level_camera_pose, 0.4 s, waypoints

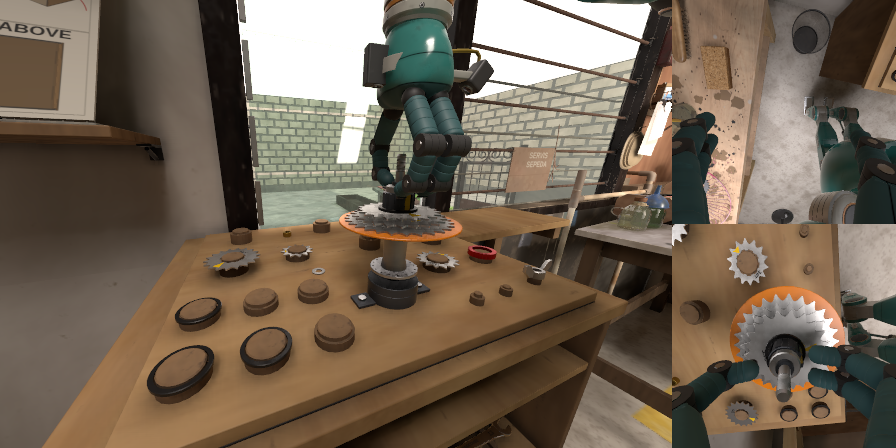R 68 37 256, -3 100 3, 23 4 -97, 42, tips 0 -30 129, 12 29 130, -12 29 131. L -419 -181 -101, 0 100 0, 87 0 50, 126, tips 0 75 145, 12 -74 147, -12 -74 147. Base. Head -30 16. Camera 180, 0 27 96, 100 0 0
R517509314497600503523504403042t500500500i500500500m500500500 L395455225500600500587500550126t500500500i500500500m500500500 B500500500 E500500

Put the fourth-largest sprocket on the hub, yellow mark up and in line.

R517504314497600503523504403042
